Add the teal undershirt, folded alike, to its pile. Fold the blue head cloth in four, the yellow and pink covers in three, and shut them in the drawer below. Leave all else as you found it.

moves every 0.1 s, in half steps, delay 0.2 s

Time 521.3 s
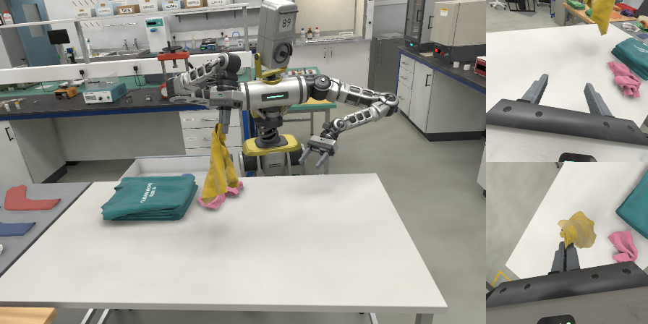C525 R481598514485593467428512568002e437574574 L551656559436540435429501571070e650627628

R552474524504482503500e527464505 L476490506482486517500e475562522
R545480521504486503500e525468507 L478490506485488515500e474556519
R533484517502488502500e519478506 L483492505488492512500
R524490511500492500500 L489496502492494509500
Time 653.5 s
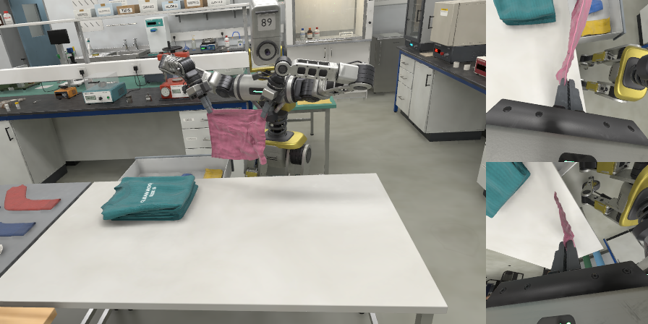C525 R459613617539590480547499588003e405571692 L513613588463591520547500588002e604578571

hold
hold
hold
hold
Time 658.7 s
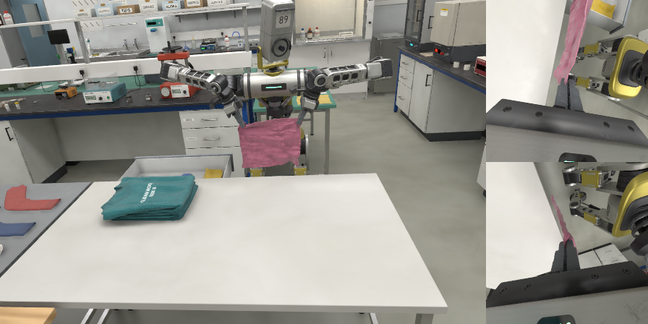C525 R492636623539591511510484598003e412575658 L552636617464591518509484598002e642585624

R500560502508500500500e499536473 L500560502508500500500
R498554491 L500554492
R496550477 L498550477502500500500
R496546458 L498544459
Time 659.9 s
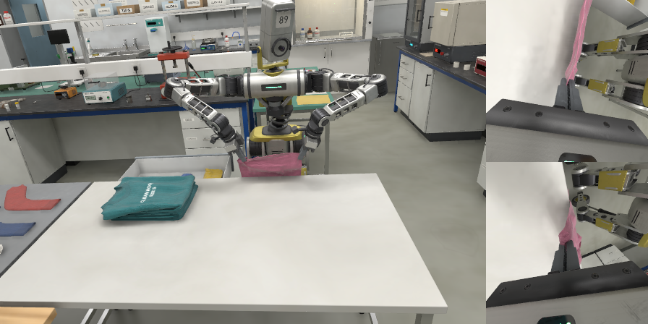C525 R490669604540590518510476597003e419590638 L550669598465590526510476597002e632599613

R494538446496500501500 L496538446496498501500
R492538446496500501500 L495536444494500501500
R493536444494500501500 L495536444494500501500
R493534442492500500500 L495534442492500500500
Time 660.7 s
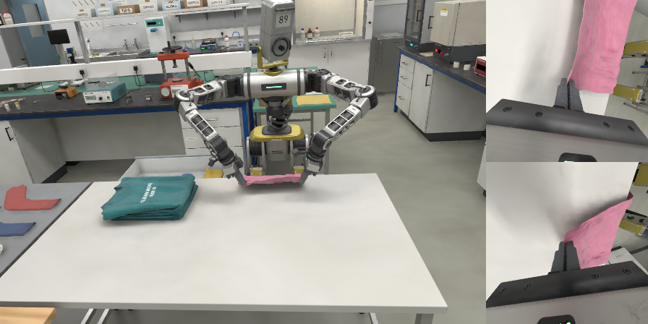C525 R487686580539591512510483598003e429602626 L548686574464592519510484598002e620609605

R492522435487500502500e530522481 L494522436487500502500
R493516442485500501500e525518485 L495516440487500502500
R494512448487502502500 L496512448487500502500
R496508458489502502500 L498508459488498500500
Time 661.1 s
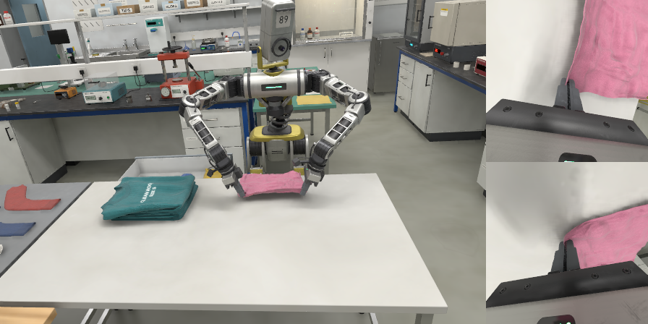C525 R486691566538592504510492599003e436607621 L546691560463592511510492599002e612614603

R497506473494500501500 L497506471492498500500
R497502485496500501500 L499502485
hold
hold
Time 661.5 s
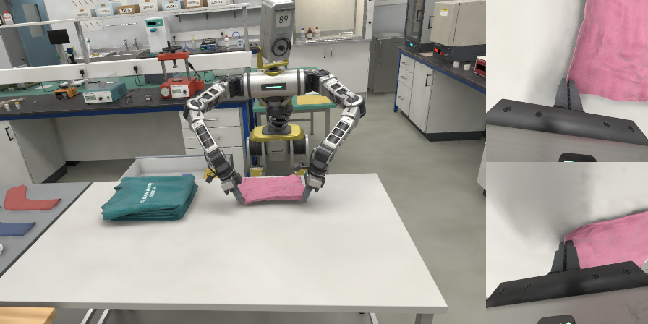C525 R485693557538593497510499599003e440610619 L546693551463593504510499600002e608616601

hold
R500500500500500500516 L502502498498500500516
hold
R500500500 L500500500500500500500
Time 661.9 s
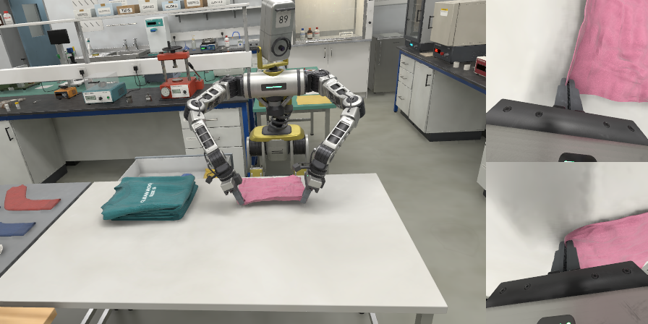C525 R485693556537593496510500599003e440611618 L545693551463593504510500600005e607616601

hold
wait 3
R499502494498500500500 L499500494498500502500
R497502485494498501500 L499500484496500501500
R493502474492498500500 L499502473494502501500
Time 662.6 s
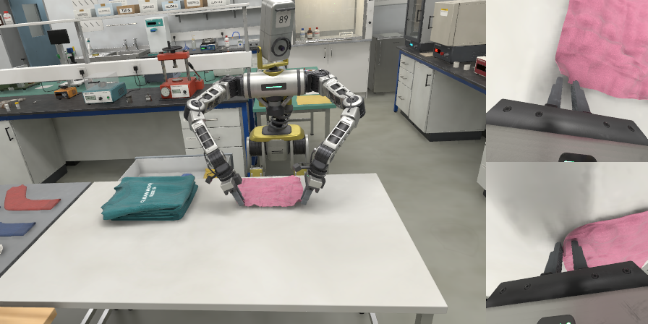C525 R485693556537593496510500599019e440611618 L546694550463593503510500600018e607616601

R492502468489500502500 L500502469490502500500
R490502466487500502500 L503500466487500502500
R490498466485500501500 L501498464487500502500
R492498468485500501500 L501498465487500502500
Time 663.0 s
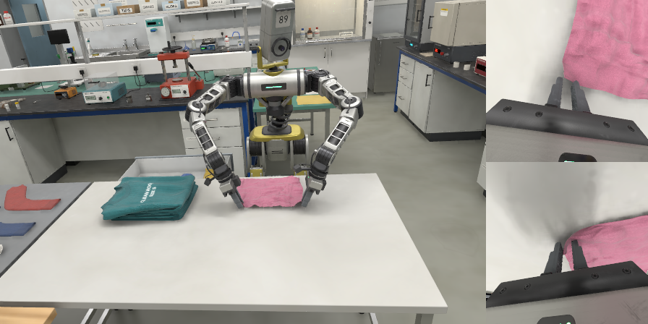C525 R484694552537593492510505599019e442612618 L546694546462593499510505599018e605617601

R493498472487500502500 L501498472487500502500
R496498479492500500500 L502500480490500500500
R497498485494500501500 L501500486
L500500492498500500500
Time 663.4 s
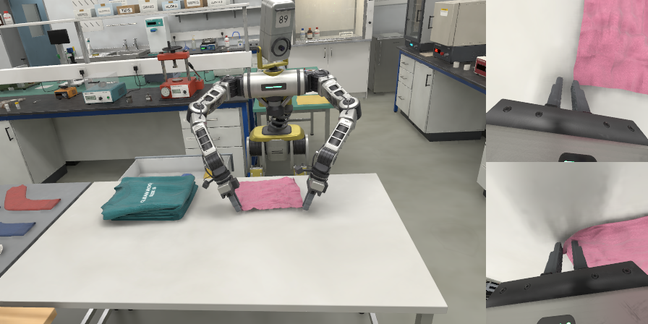C525 R482694545536592483509515598019e443614617 L546693539461592491510514598018e604618601

R498500498
hold
hold
R500482502502496502500 L498482500498506498500
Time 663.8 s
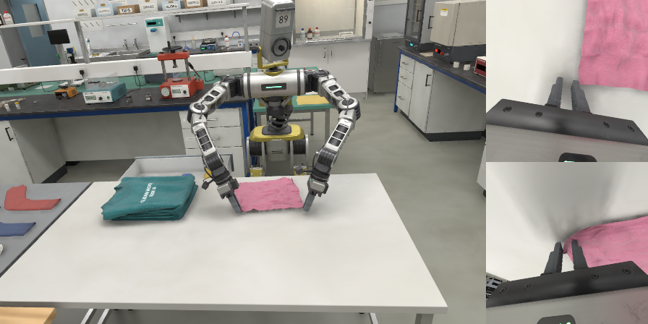C525 R482693543536591480509518598019e443614617 L546693536461591488510517598018e603618601

R501464506503492507500 L494464497497514493500
R502444511504486511500 L491444496496522489500
R505436517505482515500e499446496 L486436497497528485503
R508438522505478515500e501444496 L486438499497532485500
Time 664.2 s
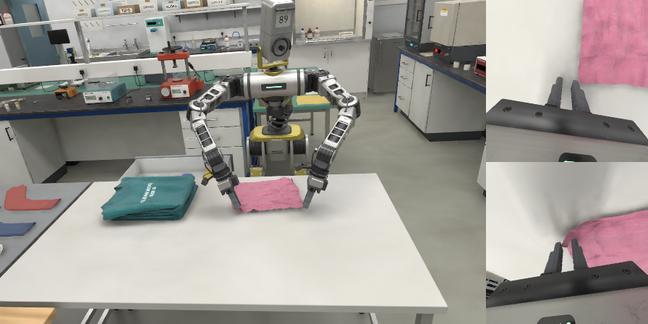C525 R482688544533593483505517598019e443611617 L545688536463592490518518597018e602616600

R511450527506472513505e504454499 L487450502496532487500
R515460536504468511500 L487460506498532487500
R520464545502468511500 L486464509500532488505
R524468556502466511500 L486466511500532490500
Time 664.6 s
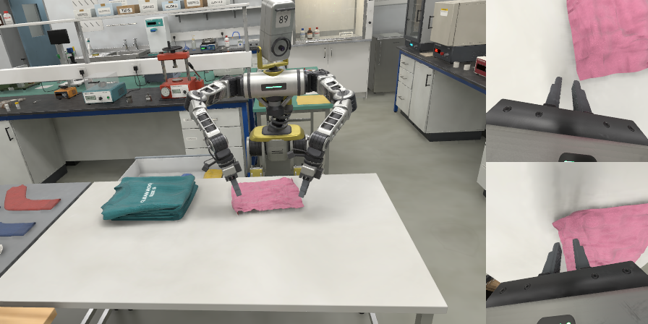C525 R484676549526596491485513598024e443601616 L542676536471596495541517589021e597609598

R529470563504466511505 L488470512500532490503
R532474567504466511500 L487474514498532489500
R533476570504466511503 L487476516498532489500
R535478570502466511500e503466505 L486478518500532490500
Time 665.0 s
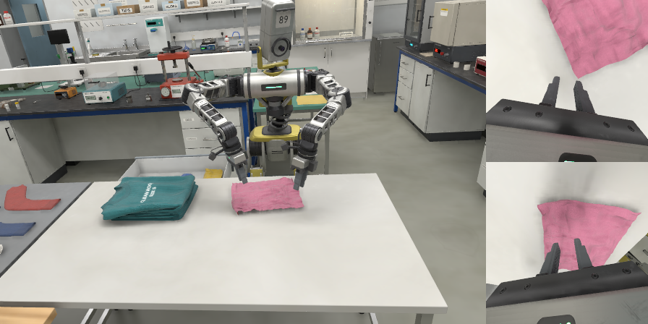C525 R489669561519598498460509591029e441593618 L539669538478598501563513577029e591605597

R538480568502466511503e510466502 L486482518500530490506
R538486565504466509500e515472499 L487486516498532489500
R540488559504466509500e519478496 L489488516498532491500
R543490553500466508500 L486490518499532494500
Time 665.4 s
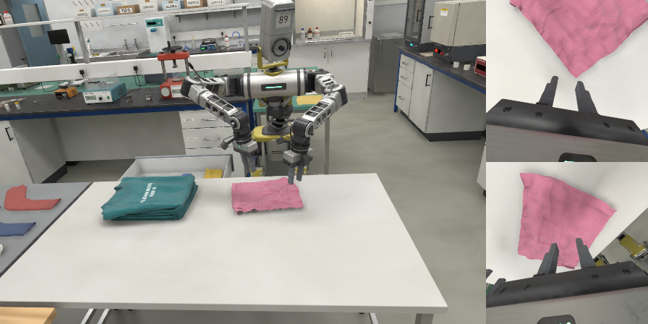C525 R497665576511599504438504578035e441586620 L537665542487599504580508560035e587602597

R546492548497466506504 L487492516497532495504
R547494544498466502500 L487492516497532495500
R551494542498464502500 L486494518497532495500
R555494541496464501500 L486494520497532495500
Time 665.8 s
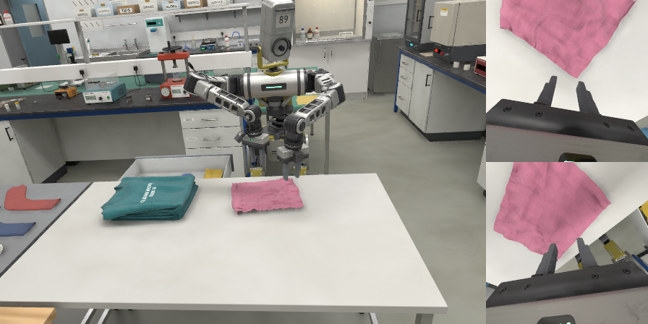C525 R507663588504600505418501557039e446581618 L534663546493600504593505536039e585599597

R559494540496464501504 L488494520494532497504
R562494537496466501500 L488496520494532497500
R563496535496466501500e554490486 L488498520496532497500
R559498532498468502500 L488498520496528497500
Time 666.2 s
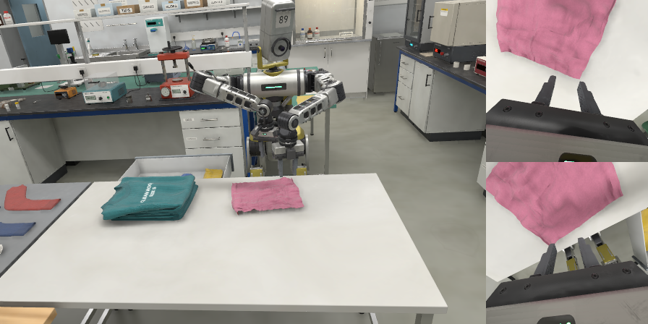C525 R518661596502600503407501536043e452580616 L531661550497600502599503515043e585598597

R552498526498472502500 L488498518496524497500
R539500518498480502500 L493498513498518498500
R528500512498486500503 L494500509500514498503
R515500507
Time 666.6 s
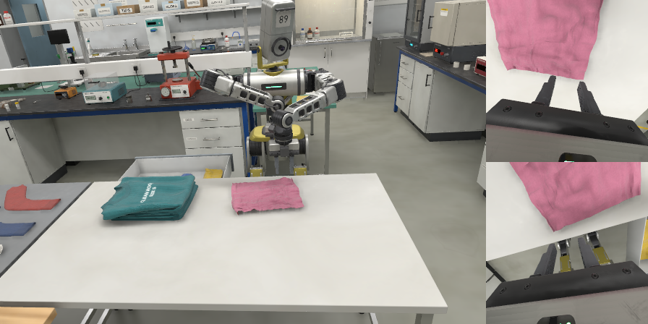C525 R530661602500600501401500515043e463579613 L528661554499600500600501495043e586596598

L500500502500502500500
L500500500
L500500500
hold
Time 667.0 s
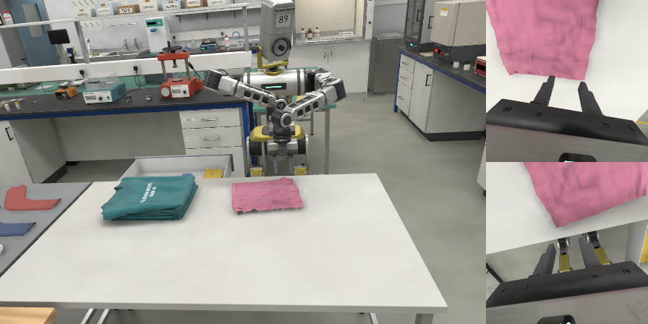C525 R533661603500600500401500510046e466579613 L528661555500600500599500490046e585596598

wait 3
R500500498
R501500496
R500500498
hold
hold
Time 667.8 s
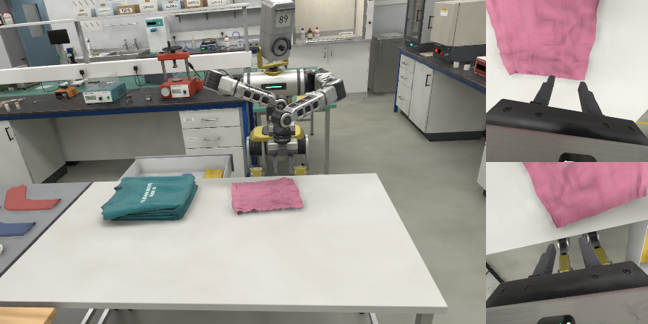C525 R533661603500600500401500510046e466579613 L528661555500600500600500490046e585596598

R487512493500496500500 L497512493498498500500
R476528485500494500500 L492526486498494500500
R465544479500490500500 L488546479496490499500
R460556476500488500500 L484556477494488499500
R459564478500488500500e482532497 L488564477494488499500
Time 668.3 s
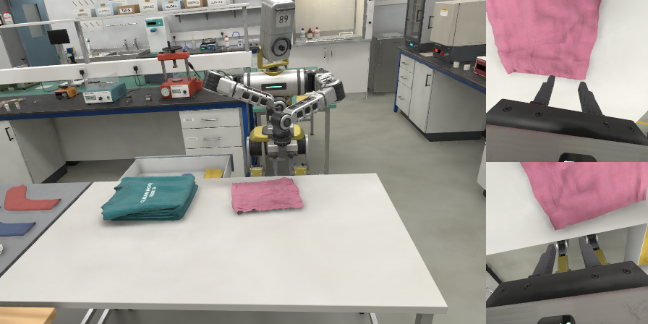C525 R530664602500600500400500508046e464581613 L528664553500600500600500492046e584597598

R467566481500486500500 L490566480494488501500
R478566486500486502500 L494568487494488501500
R487568491500488502500 L496566491494488501500
R494564497498492500500 L497562495496492499500
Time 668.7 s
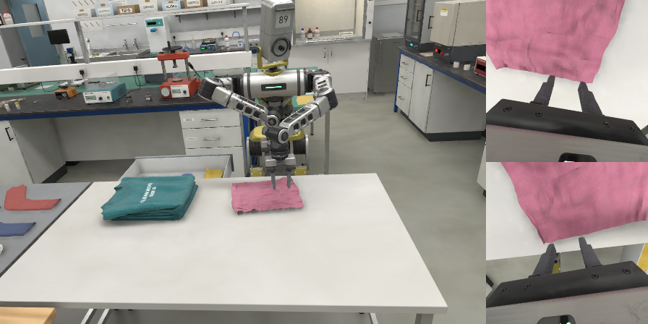C525 R522677597500600500400500498046e460588612 L525677549500600496600500501046e577606598

R498556500 L498556498
R500542500500500500500 L500544500
R500530500e513514496 L500530500
R500516500 L500514500
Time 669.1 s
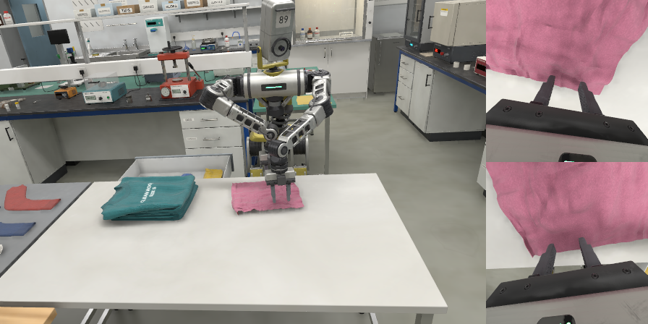C525 R520690596500600500400500492046e461597610 L524690547501600493600499507046e573614600

L500504500
hold
hold
L500500500
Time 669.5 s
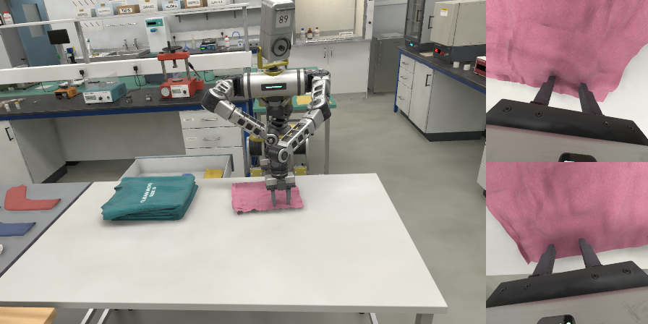C525 R520695596500600500400500492046e463599610 L524694547501600493600499507046e571616600

R500502500 L500502500
R500506500 L500506500
R500508500 L500508500
R500508500 L500508500
R500508500 L500506500500500500497
R500510500500500500490 L500508500500500500490
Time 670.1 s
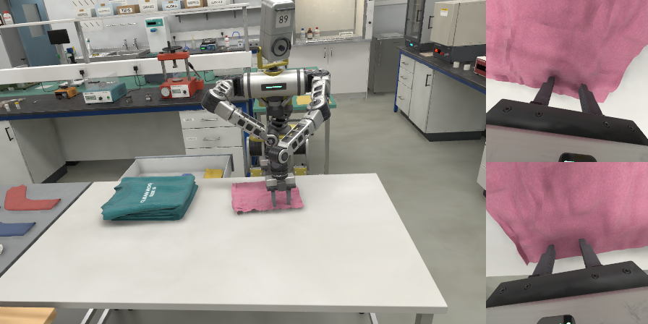C525 R520696596500600500400500493046e463600610 L524695547501600493600499507046e571617601

R500510500500500500490 L500508500500500500490
R498508500
L502506500502500500504
R498508500500500500490 L502506500502500500494
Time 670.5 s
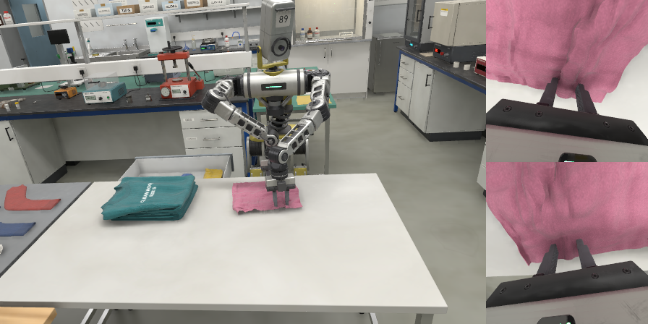C525 R521696596500600500400500492036e463600610 L524696547501600492600500507034e570617601

R498508500500500500490
R498508502500500502504
L500508500
R498508502502500500490 L500508500500500500492
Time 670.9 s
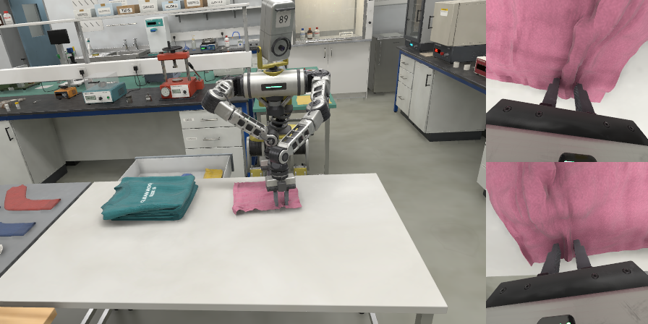C525 R521696596500600500400500492026e463600610 L524696547500600493600500507028e571617601

R498508502502500500490
hold
R498510500500500500503 L502506500
R498510502500500500493 L502506500500500500492
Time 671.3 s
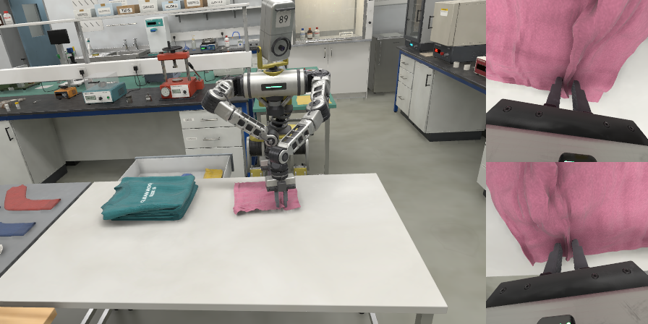C525 R521696596500600500400500492020e463600610 L524696547500600493600500507020e570617601

R498508502500500502490
L500508500500500500503
hold
R498510502502500500495 L500508500500500498493
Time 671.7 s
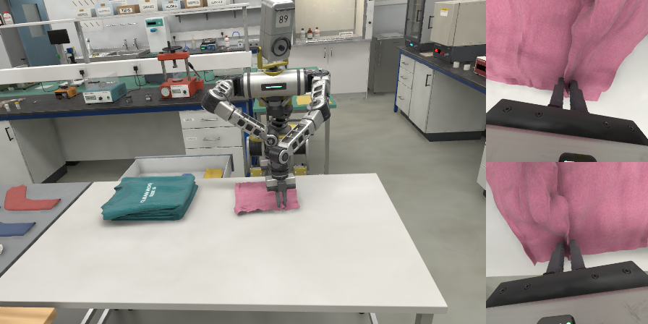C525 R521696596500600500400500492013e463600610 L524696547500600493600500507012e571617601

L500508500500500498492
L502508500500500500504
hold
R498508502500500500495 L502508500502500500495
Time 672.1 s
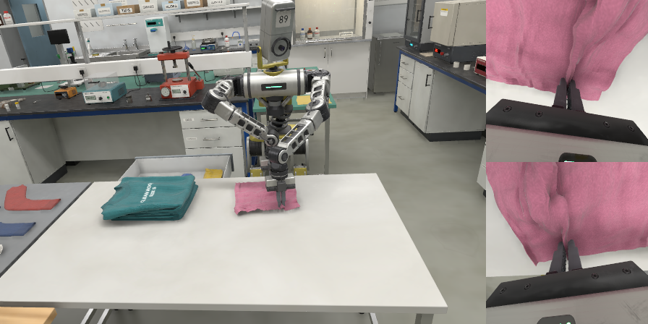C525 R521696596500600500400500492007e463600610 L524696547501600493600500507006e570617601

hold
hold
R498510500
hold
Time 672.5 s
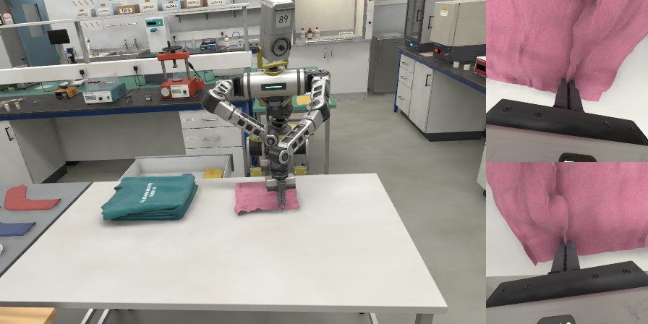C525 R521696596500600500400500492003e463600610 L524696547500600493600500507002e570617601

hold
R498508502
hold
hold
R498492502 L500492502
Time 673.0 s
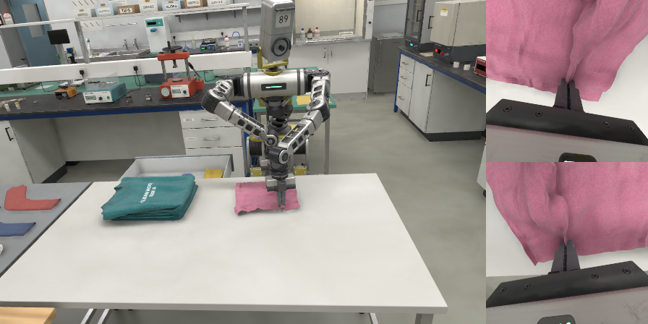C525 R521696596500600500400500492003e463600610 L524696547500600493600500507002e570617601

R498472502 L499472504
R497446504 L499446506
R498428508 L500426508500498500500
R498420510 L500420510
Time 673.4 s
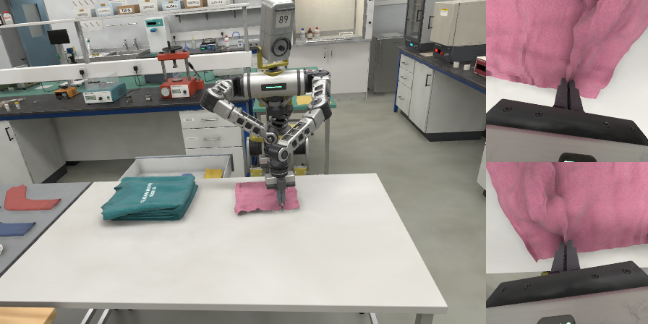C525 R520692596500600500400500492002e462598610 L524692548501600493600500507002e572615600

R498420510502498502500e488446512 L502420511500498500500
R500422512502496502500e487448514 L504422513500498500500
R502422513500496500500e487452516 L506422513500496500500
R502420513500494500500e484456517 L508420512502494500500
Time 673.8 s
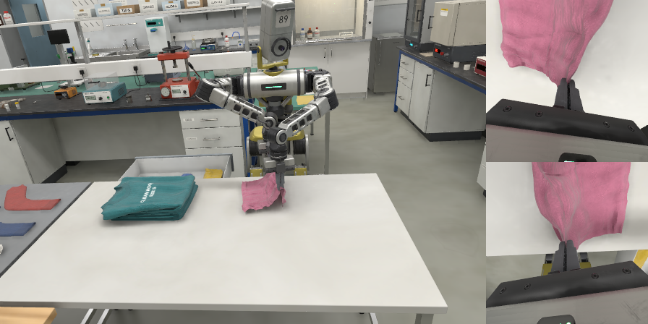C525 R520675598500600500400500492002e458588612 L524675550501600493600500508002e578605598

R502418513500490500500e488458518 L512418512502490500500
R504420513502488500500e490460518 L520420514500488500500
R504422513502488500500 L524422515500488500500
R504432511500486500500 L530432516500486500500
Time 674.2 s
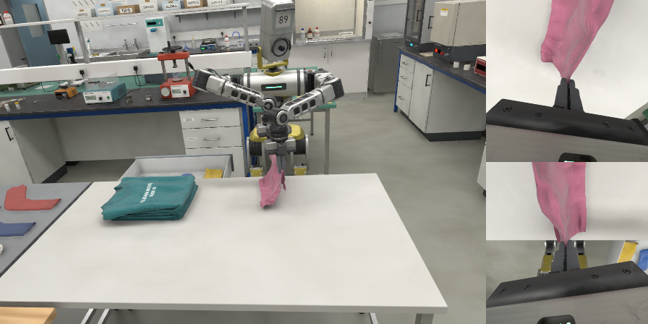C525 R520657601500600500401500486002e455578616 L526657553501600493599500514002e584595598

R502446509500482500500 L533444517502482500500
R503456505500474500500 L543456519502474500500
R504464503500468500500 L553464522502468500500
R502470502500466502500 L558470526502464500500
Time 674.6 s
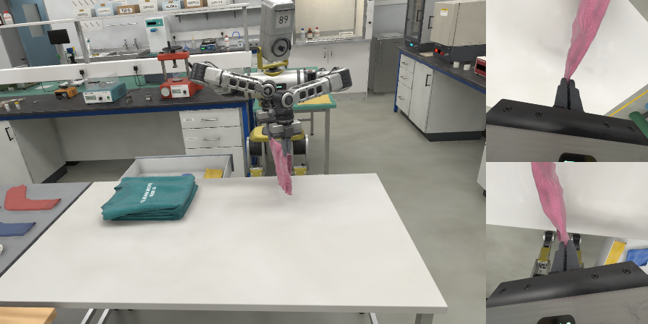C525 R521643603500600500403500474002e453572619 L533643556502600493597500526002e591586599

R500476500500464502500 L560476526504464501500
R500484498500464500500e498496502 L556484527504464501500
R499490496500464500500 L550488528504464501500
R495490493500464500500 L545490531504464501500
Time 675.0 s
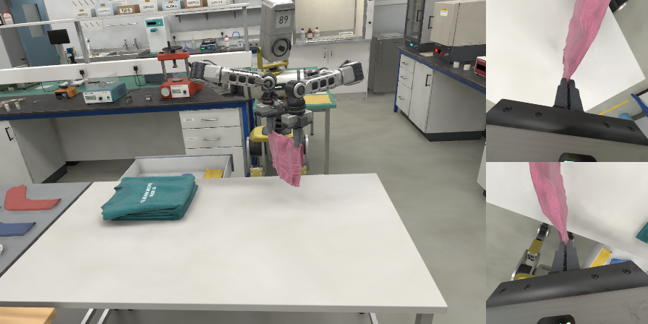C525 R521637603499600500413499450003e452571620 L546637562502600495587500550002e604581602

R494492491500464500500 L541492530504466503500
R491494486500466500500 L532494525504466503500
R490492480500466500500 L522492514504464501500
R483492470500464500500 L513492509502464500500
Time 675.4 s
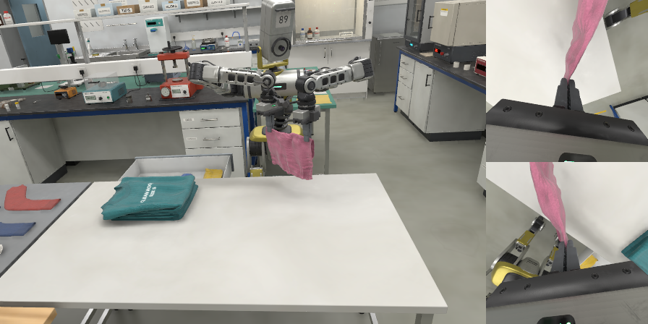C525 R520635601500600500432499427003e451572620 L556635569501600498568500573002e616579607

R479492463500464500500 L507490503502466502500
R477492459500468500500 L506492501502468502500
R480492457500472500500e494504501 L504492501502472502500e501488506
R483494464500478500500 L500494500500478500500
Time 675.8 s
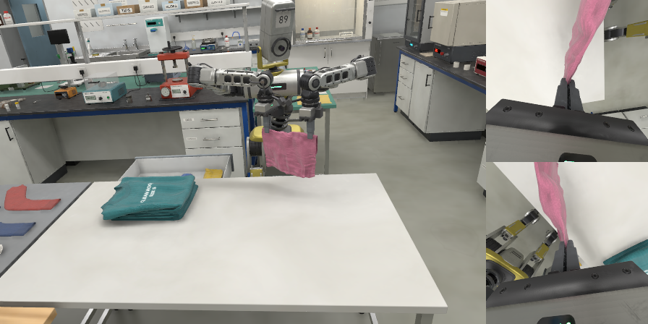C525 R516633594500600500452500412003e449575619 L558633570500600500548500588002e618578609

R487496475498486500500 L500496500500486500500
R492498486 L500498500
R497498495500498502500 L500500500500498500500
R500500500
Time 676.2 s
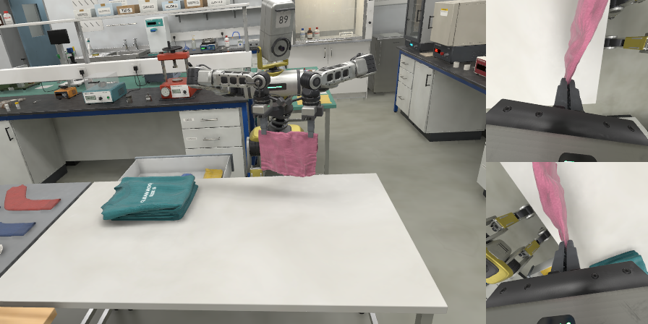C525 R513632588500600500462500407003e448575620 L558632570500600500537500593002e618576609

L500500500
hold
hold
hold
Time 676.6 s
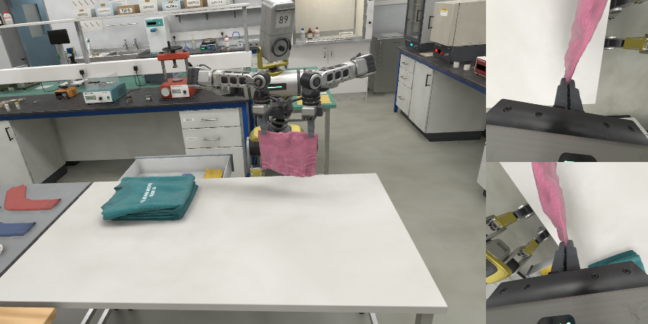C525 R513632588499600500463499407003e448575619 L558632570500600500537500593002e618576609

B500500498
B497500490
B493500477
B488500464
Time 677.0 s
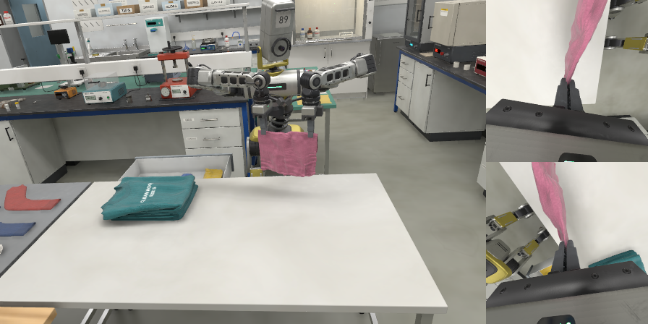C525 R513632588499600500462499407003e448575620 L557632570500600500538500593002e618576609

R498498502 L498498502 B484501452
B481501441
R498500502 B478501433
R498500502 L498500502 B476501428
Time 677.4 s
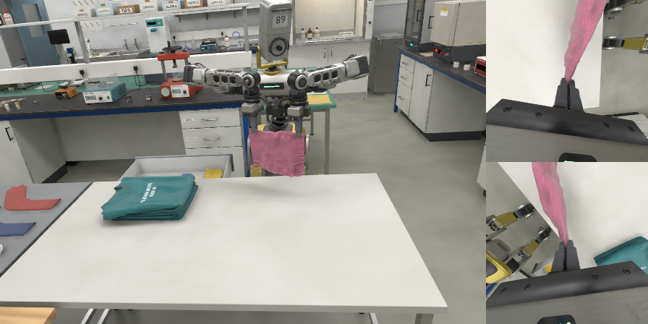C525 R501632596499600500452499413003e442575633 L544632573500600500548499588002e610576606

B476502425
B476502424
B476502426
B478502431
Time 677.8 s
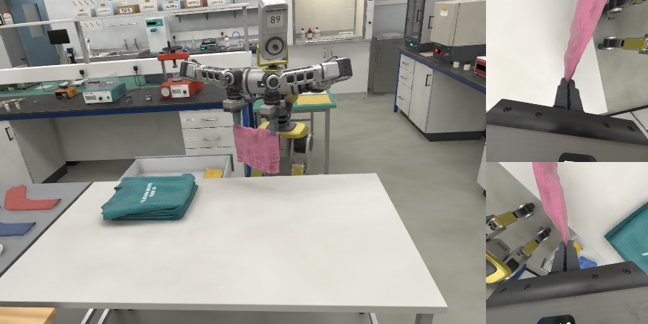C525 R482632619499600500432499427003e433576672 L517632586500600500568499573002e587576600

B480501439
B483501448
L500500498 B487500458
B491500471
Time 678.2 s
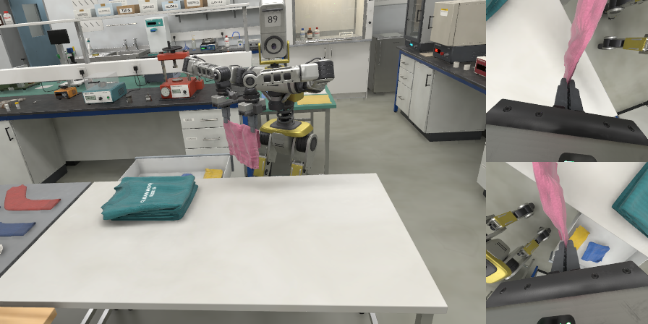C525 R472632636499600500420499439003e433576694 L501632598501600500580500561002e575576600

R500500498 B495500485
R503500496 L503500496 B499500493
B503500489
B505500476
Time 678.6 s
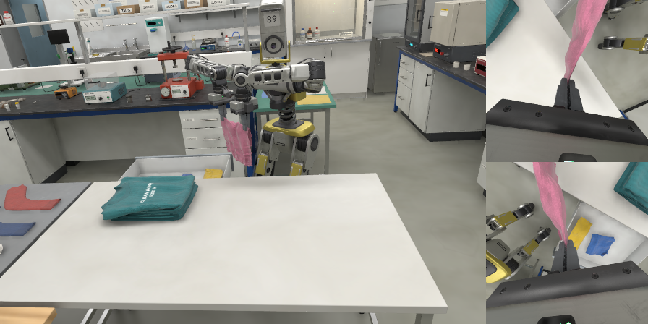C525 R469632645499600500416499446003e434576707 L495632604500600500584500554002e567576601

B507500462
R497500504 L497500504 B509500451
R498500502 B511499442
B512499434
